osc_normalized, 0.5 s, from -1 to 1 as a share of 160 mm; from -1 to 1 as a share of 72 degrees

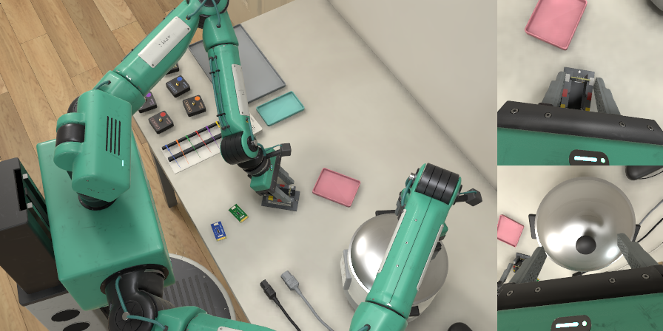R 653 -232 270, 0 0 -100, 0 -100 0, 110. L 484 66 58, 51 -28 -82, -48 -88 0, 44. Camera 183 -664 1473, 14 50 -85, 95 -31 -3

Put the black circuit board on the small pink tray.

[-0.001, -0.003, 0.000, 0.000, 0.000, 0.000, -1.00, 0.000, -0.001, -0.004, 0.001, 0.000, -0.007, 0.58]
